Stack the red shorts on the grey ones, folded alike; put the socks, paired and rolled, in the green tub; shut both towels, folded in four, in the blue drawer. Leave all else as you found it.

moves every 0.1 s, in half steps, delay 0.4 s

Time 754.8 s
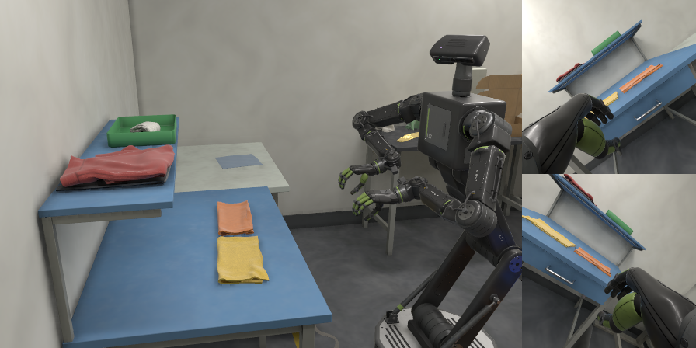C519 R587666694446584490416446492036t515521624i521572626m504573626r487573621l472575609e618612771 L588668630445584503584554503036t514479625i521427626m504428625r487427622l473425609e655639555

R500524500e500526500 L500524500e500528500
R502538501e500538500 L502538501e500540500
R503548500e501546498 L503548500e502544501
R503548500e501546498 L503548500e502544501
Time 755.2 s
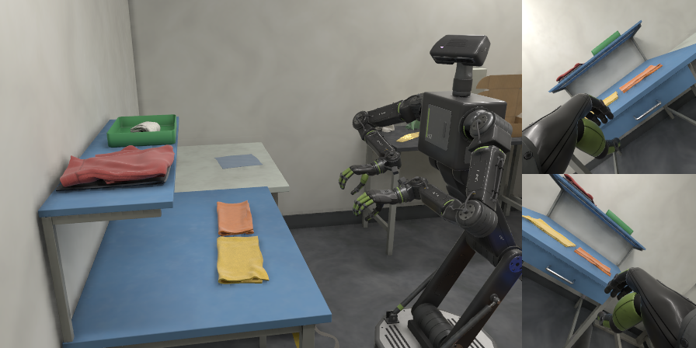C519 R587666694446584490416446492036t515521624i521572626m504573626r487573621l472575609e618612771 L589668630445584503584555503036t514479625i521427626m504428625r487427622l473425609e655639555

R501542498e500542500 L503542500e500542500
R501536498e500540500 L501538498e500540500
R501536498e500540500 L501536498e500540500
R502538501e500540500 L501538498e500540500
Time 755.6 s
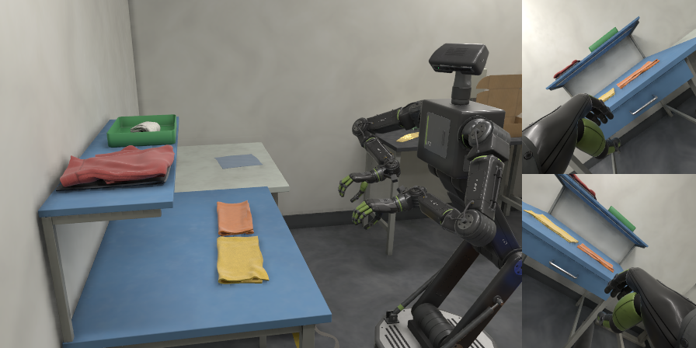C519 R587676694447584490416446492036t515521624i521572626m504573626r487573621l472575609e618620771 L589678630445584503584554503036t514479625i521427626m504428625r487427622l473425609e655646555

R502538501e500540500 L502538501e500542500
R501530498e499536502 L502530501e497540500
R501516498e499526502 L501516498e496528499
L501504498
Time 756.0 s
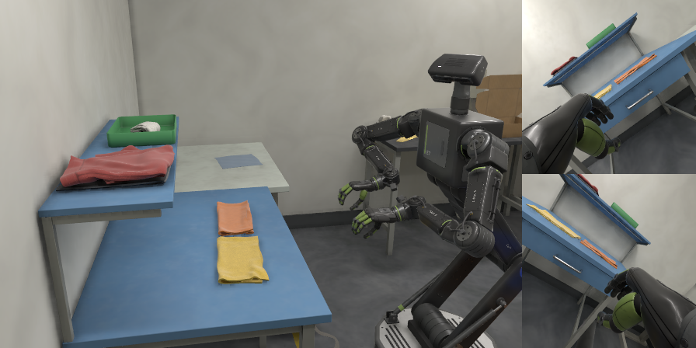C519 R587685694446584490416446492036t515521624i521572626m504573626r487573621l472575609e618629771 L589687630445584503584555503036t514479625i521427626m504428625r487427622l473425609e656655555

hold
hold
hold
hold
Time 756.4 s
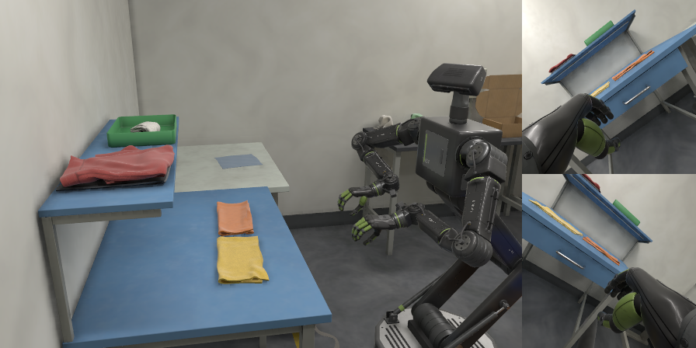C519 R587690694446584490416446492036t515521624i521572626m504573626r487573621l472575609e618637771 L589692630445584503584555503036t514479625i521427626m504428625r487427622l473425609e655664555

R484504481499500504500 L503476468498512496500t501503500i500497500m500497500r501498500l500497500
R465508463500500507500r500499500 L505450435496522492500t501505500i500495500m500495500r501496500l500495500
R457508454500500510500 L505442422495526489500t500505500m500495500r500495500
R458508455502500511500 L504444426495528489500t500504500i500496500m500496500r500496500l500496500
R459508458500498510500e470514456 L502446432495528489500t500505500i500496500m500496500r500495500l500496500
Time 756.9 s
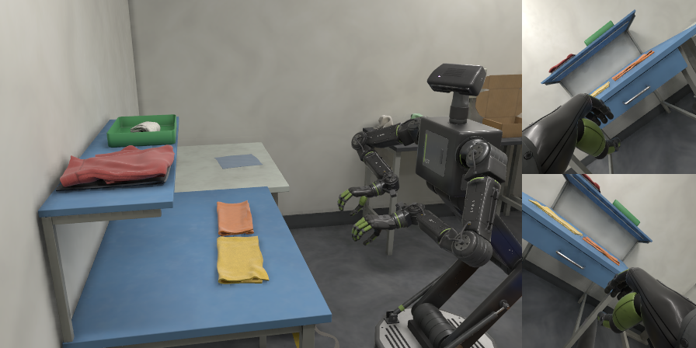C519 R587690694446584490416446492036t515521624i521572626m504573626r487573621l472575609e618637771 L589692630445584503584555503036t514479625i521427626m504428625r487427622l473425609e655664555

R459506458500498510500m500499500l500499500 L500448438495528489500t500505500i500496500m500495500r500496500l500496500
R459508458500500510500 L498450444497526490500t500505500i500495500m500495500r500495500l500495500
R460508459499500509500 L497456449497526490500t500504500i500496500m500495500r500496500l500496500
R461508462499500509500 L496462455495526489500t500504500i500495500m500496500r500495500l500496500
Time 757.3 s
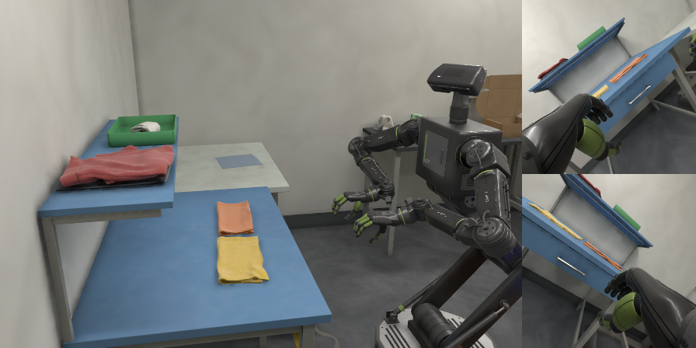C519 R578692685441580490420440492036t515521624i521572626m504573625r487572621l472575609e612642763 L589682615453588509586548485046t515484625i521422626m504423625r487422622l473420609e663643536

R463506463500500510500t500501500i500499500e482510460 L494464461494526491500t500502500i500498500m500498500r500498500l500499500
R466506465500498510500e482506460 L493470468496526492500t500504500i500497500m500497500r500497500l500498500
R469504468500498507500 L493474473495524494500
R472506470500500507500 L492474474495524494500t500504500i500497500m500496500r500497500l500497499
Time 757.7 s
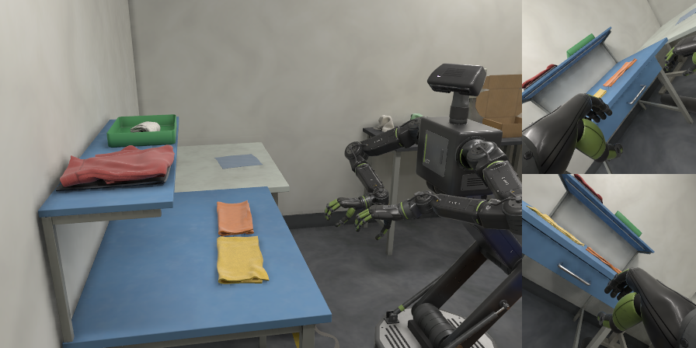C519 R570694677436576490424435492036t515521624i521572626m504572625r487572621l472574609e607645753 L589673604461591514585542468056t515489625i521418626m504418625r488417622l473414609e674622528

R471506469500500507500 L490474476495526494500e492482497
R466506468499500509500r500499500 L486474475495530494500i500498500r500498500l500498499
R461506465499500509500 L483470476494532495500t500502500i500498500m500498500r500498500l500498499
R462508460500498510500e490508453 L480470476493534493500t500502500i500498500r500497500
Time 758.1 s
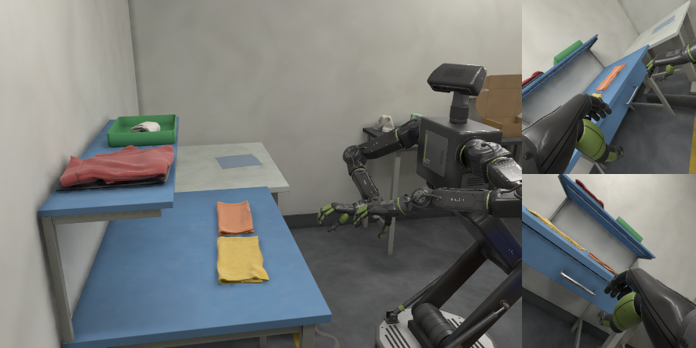C519 R561696668431572489429430491034t515522624i521571626m504572625r487572621l472574609e603647745 L588666596470594517580535451063t515492625i521414626m504414625r488413622l472411609e678614527

R460508459500498510500e489506450 L478472476493534493500t500503500i500497500m500498500r500497500l500498499
R458506460499500509500e492508450 L475474480493536493500m500498500l500498500
R471504472500500507500 L473476483492536494500t500503500i500497500m500497500r500497500l500497499
R489500487 L469478485492534494500r500498500
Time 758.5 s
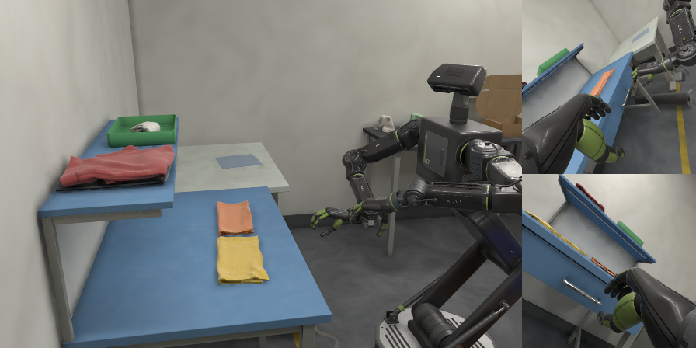C519 R553697660426567489434426492034t515522624i521571626m504572625r487572621l472574609e602650737 L584660589479596519568528432070t515495625i521411626m504411625r488411622l472409608e675611527

L479484492494524495500l500499500
R502498504 L493492500497510498500
hold
hold
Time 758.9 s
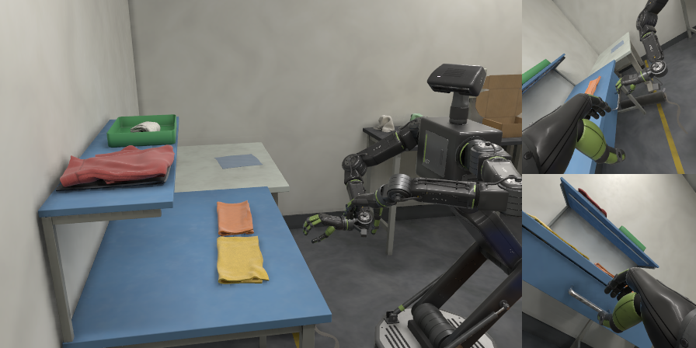C519 R544699652423562489438422491034t515522624i521571626m504572625r487571621l472574609e600652727 L580655584488598518551522417074t515498625i521408626m504409625r488408622l472406607e664611529

L502498501
hold
hold
R499496504 L501496506
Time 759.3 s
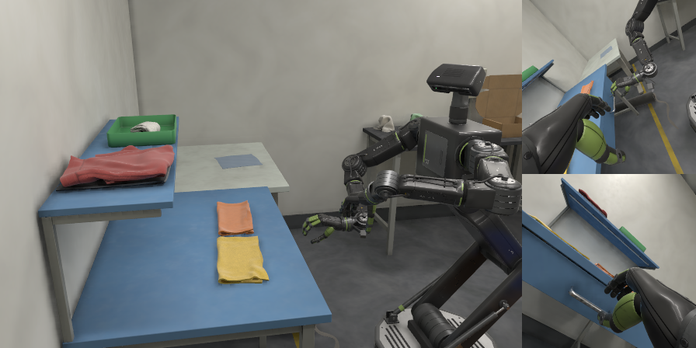C519 R544699651422562489439421491034t515522624i521571626m504572625r487571621l472574609e600652727 L576653582493598516539518410078t515500625i521407626m504407625r487406622l472405607e657611530

R499496504
hold
hold
R488508499t500501500i500499500m500499500l500499500
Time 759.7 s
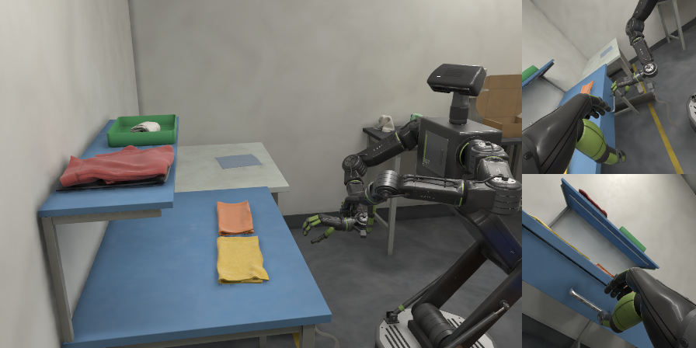C519 R544699651422562489439421491034t515522624i521571626m504572625r487571621l472574609e600652727 L576653582493598516539518410078t515500625i521407626m504407625r487406622l472405607e657611530

R478516496r500499500l500498500
R475518494t500506499i500496499m500498499
R474518496t500501500i500499500m500499500r500499500
R474518496t500506499i500497500m500498500
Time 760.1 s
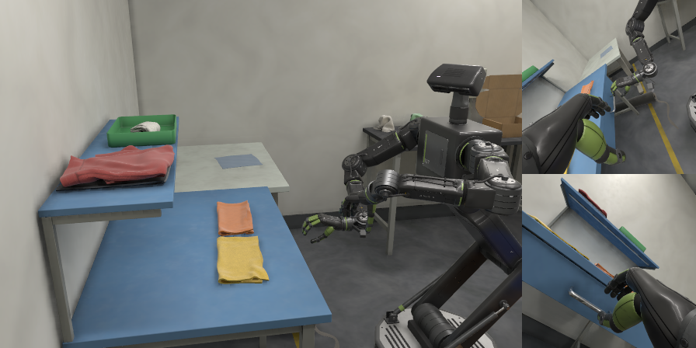C519 R543699651422562489439421491034t515522624i521571626m504572625r487571621l472574609e600652727 L576653582493598516539518410078t515500625i521407626m504407625r487406622l472405607e657611530

R476518495t500498500i500501500m500501500r500499500l500499500
R476518495t500505499i500497499m500499499
R475518494t500499500i500499500m500499500r500499500l500499500e501504471
R474518496i500500501e501502471
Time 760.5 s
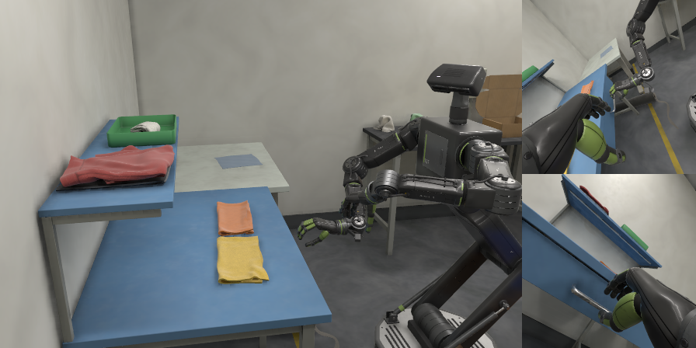C519 R538703650422562489439421491029t515526624i521569625m504570625r487571621l472573609e600653723 L576653582493598516539518410078t515500625i521407626m504407625r487406622l472405607e657611530

R476516495i500501501
R487510498t500498501i500501500
hold
hold
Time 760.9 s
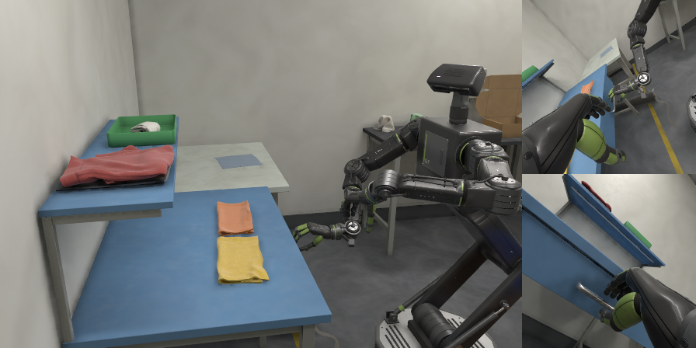C519 R532708648422562489439421491025t515528624i521567625m504569625r487570621l472572609e601655718 L576653582493598516539518410078t515500625i521407626m504407625r487406622l472405607e657611530

Rt500505500i500496500m500495500r500496500l500495500
Rt501509498i500496499m500498499r500495500
Rt500504500i500496500m500496500r500496500
Rt501511497i500495499m500497499r500498500
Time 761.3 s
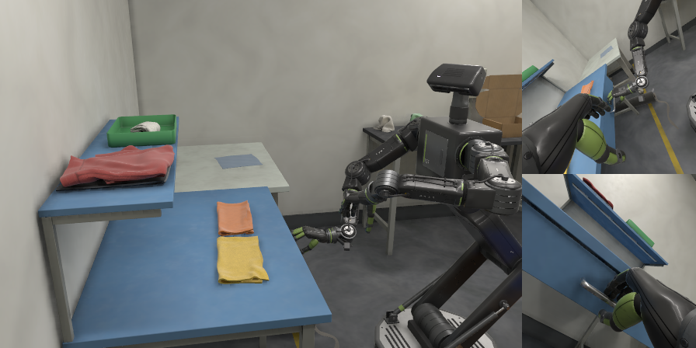C519 R528710647422562489439421491028t515525624i521568626m504569625r487569621l472572609e601656715 L576653582493598516539518410078t515500625i522407626m504407625r487406622l472405607e657611530

Rt499498501i500499501m500498501
Rt501510497i500495498m500498499
Rt499499502i500497501m500497501r500496500l500495500
Rt500503499i500497499m500499499
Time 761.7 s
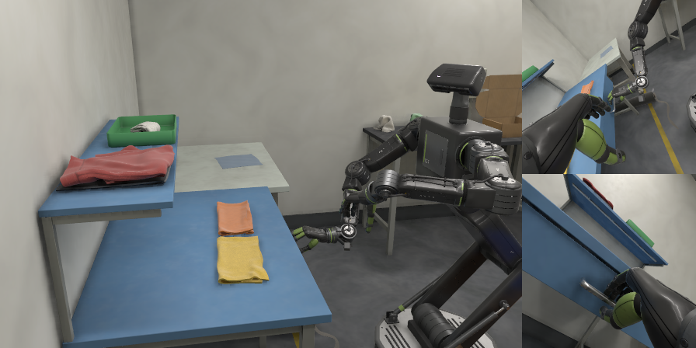C519 R528710647422562489439421491018t516531624i521564625m504565625r488565621l472567610e601656715 L576653582493598516539518410078t515500625i521407626m504407625r487406622l472405607e657611530

Rt501511496i499494498m500496499r500494500l500494500
Rt503527488i499485494m501491497r500498500l501499500
Rt503527487i499485494m501491497r500495500l501496500
Rt503526488i499486495r501495498
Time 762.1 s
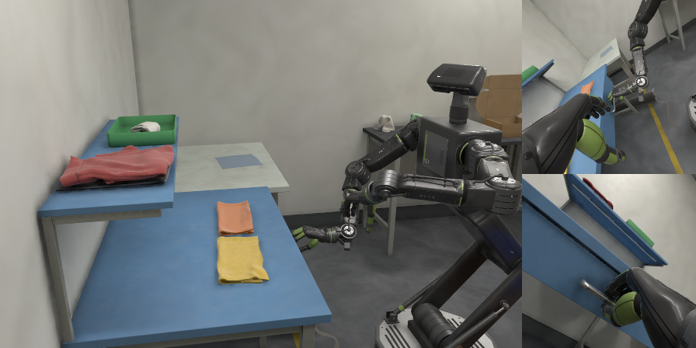C519 R528710647422562489439421491009t516536623i521560625m504562625r487563621l472564610e601656715 L576653582493598516539518410078t515500625i521407626m504407625r487406622l472405607e657611530

Rt502521490m500496498r501494498l500496500
Rr501494498l500497499
Rt503523488r500495498l501496499
R503492502t503525487i501486494m500495498
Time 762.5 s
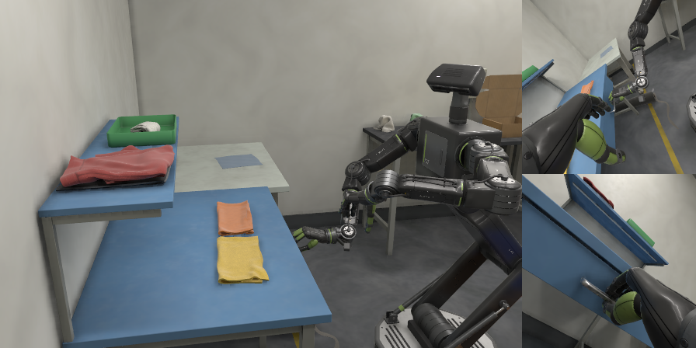C519 R528711648422562489439422491000t516543621i520555623m505556623r487559622l473560610e601656715 L575653582493598516539518410078t515500625i521407626m504407625r487406622l472405607e657611530

Rl501497499
hold
Rt503526487i498487495m500496499
hold
Rl500498500
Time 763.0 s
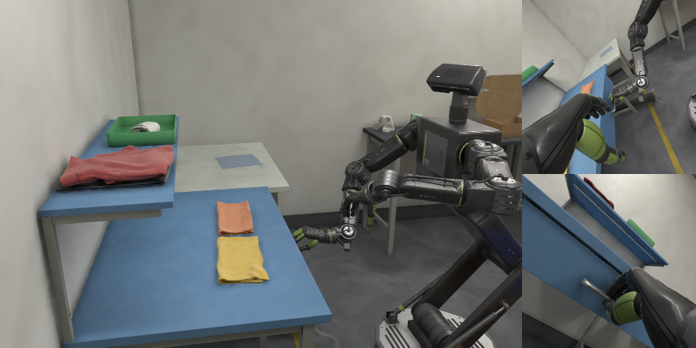C519 R528711647422562489439422490000t516542622i520554623m504555623r488557621l472559610e601656715 L576653582493598516539518410078t515500625i521407626m504407625r487406622l472405607e657611530

Rt502523489i498488495m500498499
Rt502518492i498491496m500499500r501497499
R512492504t501516493i499492496m500501500
R522492504t501515494i499493497r500498499
R528492505t501513495i500494498l501498499
R528492505t501514495
R528492505t502516493i499492497m500499500
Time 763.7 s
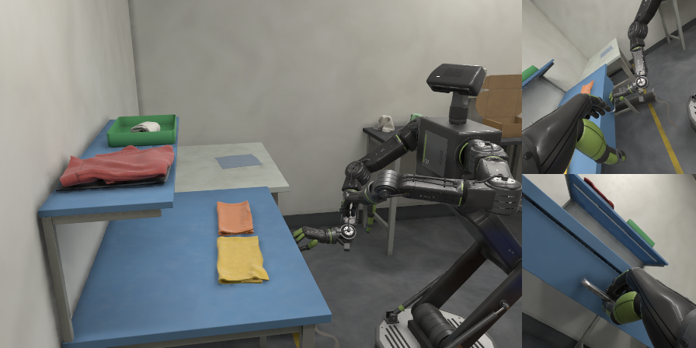C519 R528711648422562489439421490000t516542622i521553624m504554623r488557621l472559610e601656715 L576653582493598516539518410078t515500625i521407626m504407625r487406622l472405607e657611530

R525494506t502518493m500498500l501499500
R516494504t502517493
hold
Rt501515494i500493497
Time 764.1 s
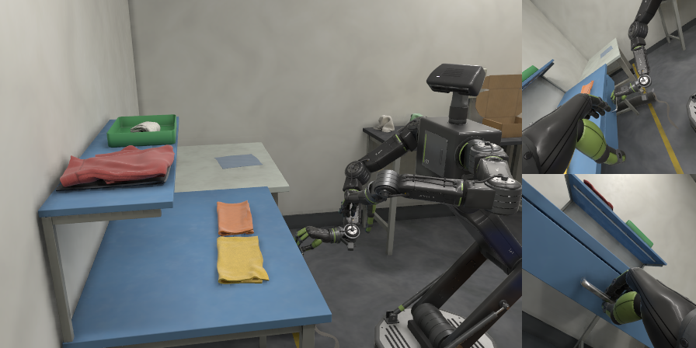C519 R532711648422562489439421490000t516541623i521554624m504555624r487557621l472558609e602656717 L576653582493598516539518410078t515500625i521407626m504407625r487406622l472405607e657611530

Rt501513495i500494498m500500499
R506494502t501511496m500501500l500499500
R524494505i500495498
R544494507r501498500e501500513
R555494510m500499500
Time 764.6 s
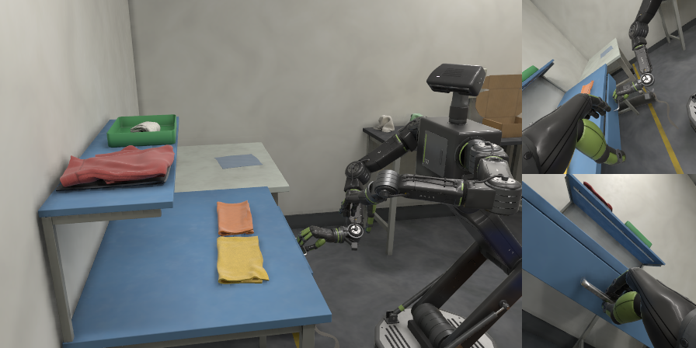C519 R535711649422562489439421491000t515541623i521553624m504554624r487557621l473559609e602657719 L576653582493598516539518410078t515500625i521407626m504407625r487406622l472405607e657611530

R555494510
R553496509m500498499
R553496509i499495498r500497499
R553496509e507506510
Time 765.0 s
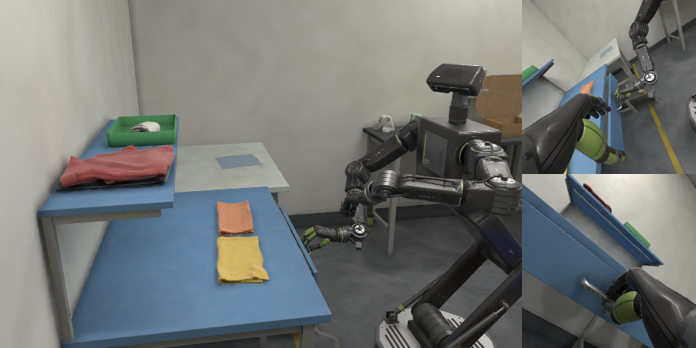C519 R541711650422562489439421491000t515540623i521554624m504555624r488557622l473559610e603657720 L575653582493598516539518410078t515500625i521407626m504407625r487406622l472405607e657611530

R553496509t501511496m500499500e507506507
R551496507e509508509
R553498509e509510509
R554498507
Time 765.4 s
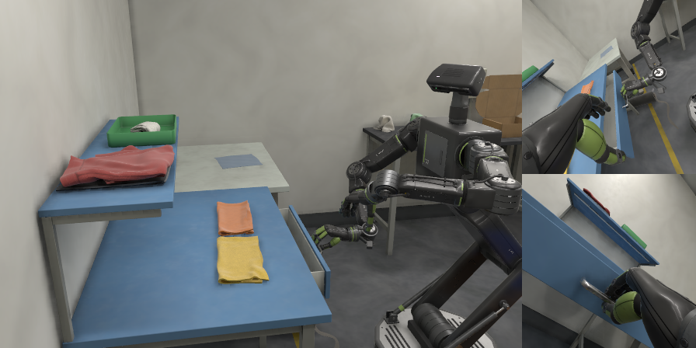C519 R550711651422562489439421491000t515540623i521554624m504555624r488557622l473558610e605659724 L576653582493598516539518410078t515500625i521407626m504407625r487406622l472405607e657611530

R554498507
R551498507
R550498506t502510497
R532498503
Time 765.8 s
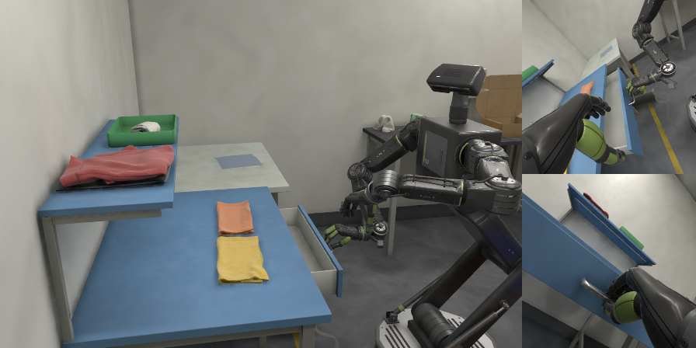C519 R562711653422562489439421491000t515541623i521554624m504555625r488557622l473559610e606661726 L576653582493598516539518410078t515500625i521407626m504407625r487406622l472405607e657611530

R514498501
Rt502508497i500496499
Rt502507498i500497499r500498499
R504498501t502506498i500498499
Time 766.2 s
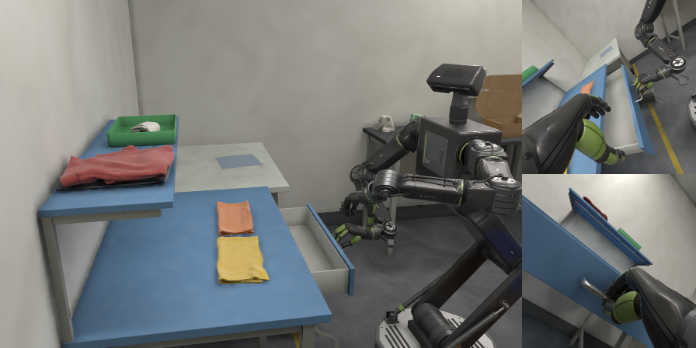C519 R572711654422562489439421491000t515541623i521554624m504554624r488557622l472559610e609664728 L576653582493598516539518410078t515500625i521407626m504407625r487406622l472405607e657611530

R516498502t502505498i500498499m500501500
R528498503t501504499r500499499l500499500e517514510
R535498503e523518512
R536498504t502507498i500497499m500499500e525520513
R536498504t502509497i500496499e527520514
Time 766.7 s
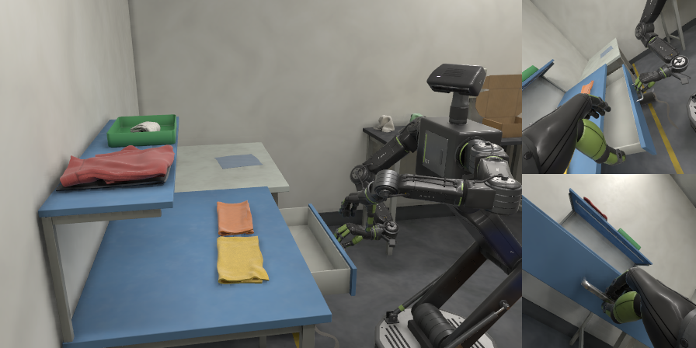C519 R573711655422562489439421491000t515540623i521554624m504554624r487557622l473559610e610664728 L576653582493598516539518410078t515500625i521407626m504407625r487406622l472405607e657611530

R534498505e520516510
R520498502t502507498e510508503
Rt502505498i499498499r500499500
R503498500t501503499m500501500
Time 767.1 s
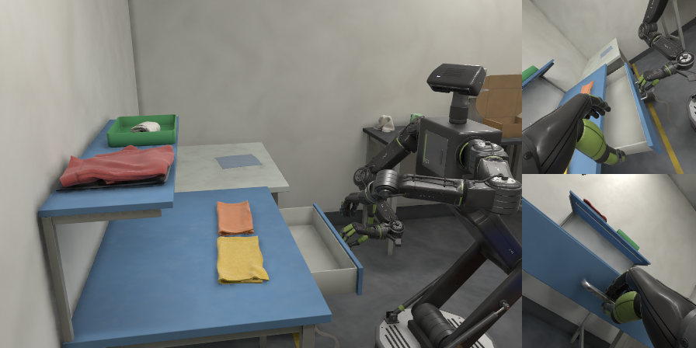C519 R579711655422562489439421491000t515540624i521554624m504555625r487557622l472559610e614667730 L576653582493598516539518410078t515500625i522407626m504407625r487406622l472405607e657611530

Rt501502499i500499500
R504498501i500499500
R513498502t502506499i500498500r500498499
R522500504t502507498i500497499m500499500e517510507
R526500504e523514509
R529498504t501505499e523514509
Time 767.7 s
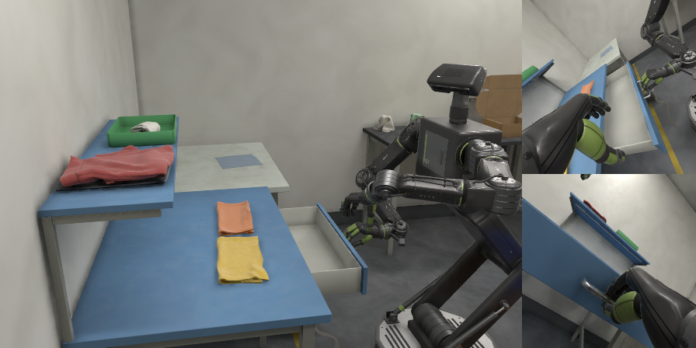C519 R582711656422562489439421491000t515539624i521554625m504555625r487557622l472558610e617669732 L576653582493598516539518410078t515500625i522407626m504407625r487406622l472405607e657611530

R529498504t501503499r501498500e521514508
R526498504t501502499i499498499r501499500e520512507
R518500503t500502499m500501500e514508505
Rr500498499
